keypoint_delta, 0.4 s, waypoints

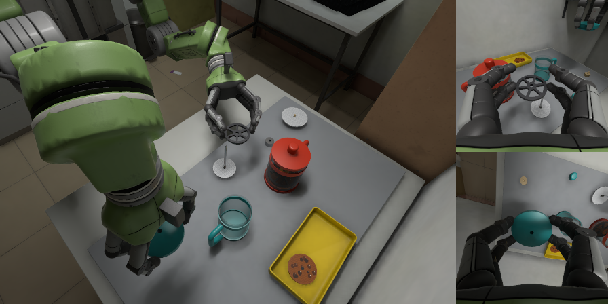R -86 386 132, 0 100 0, 49 0 87, 54, tips 19 -35 146, 18 35 147, -18 35 146, -18 -36 146. L 36 439 387, 24 24 -94, -97 0 -25, 53, tips 18 34 147, 18 -34 147, -18 -35 147, -18 35 147. Base. Camera 600, 3 81 59, 100 -4 0

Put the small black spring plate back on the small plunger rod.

R500500500507500514492500487t500508499i498488498m498489498r498513498 L487510481471500503483500489t500500500i500500500m500506499r500496499 B500500500
